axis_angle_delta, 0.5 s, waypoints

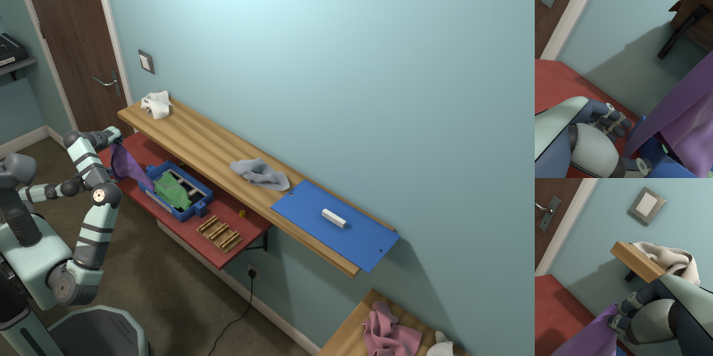R 485 194 1072, 27 34 -90, 92 17 35, 0, tips 14 37 103, 18 43 106, 4 38 104, -11 38 102. L 478 232 865, 59 -80 -7, -80 -60 0, 40, tips 13 -13 105, 18 -66 105, 3 -65 105, -10 -66 102. Base. Camera -49 -1132 2116, 53 50 -69, 69 -72 1

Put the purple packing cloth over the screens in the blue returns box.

right position: 0.0 0.0 0.0; thumb: 0.3 2.8 -1.7; index: -0.3 -2.1 -1.1; middle: 0.0 -0.8 -0.6; ring: 0.0 0.0 0.0
left position: 0.4 -0.1 0.0; gripper: 3.6; thumb: 0.0 -0.4 0.0; index: 0.0 0.3 0.0; middle: 0.0 0.3 0.0; ring: 0.0 0.3 0.0
base: 0.0 0.0 0.0
